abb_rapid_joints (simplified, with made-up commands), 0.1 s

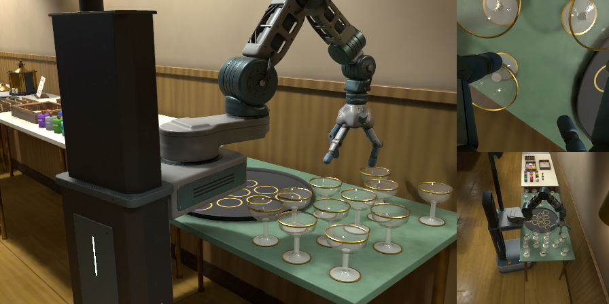R joints 19 3 28 113 0 39 -101, 554 -188 845, 0 0 -100, 18 98 0, 104, tips 0 -61 158, 124 0 138, 0 61 158, -124 0 138. Torso joints 583. Base. Camera -729 -753 1227, 75 61 -26, 62 -78 -2
MoveAbsJ [18.9,2.9,28.4,113.0,-0.2,38.7,-101.4], v10, fine, tool0;
g_MoveTo 103.6;
Set_thumb [0.0,-61.3,157.6];
Set_index [123.8,0.0,138.3];
Set_middle [0.0,61.3,157.8];
Set_ring [-123.9,0.0,138.3];
Set_torso [582.6];
Set_base [0.0,0.0,0.0];

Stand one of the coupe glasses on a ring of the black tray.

MoveAbsJ [18.8,3.4,29.2,111.3,-0.2,39.6,-99.3], v80, fine, tool0;
Set_thumb [0.0,-60.9,157.6];
Set_index [124.2,0.0,138.8];
Set_middle [0.0,61.7,157.8];
Set_ring [-124.2,0.0,138.8];
Set_base [0.1,0.0,0.0];
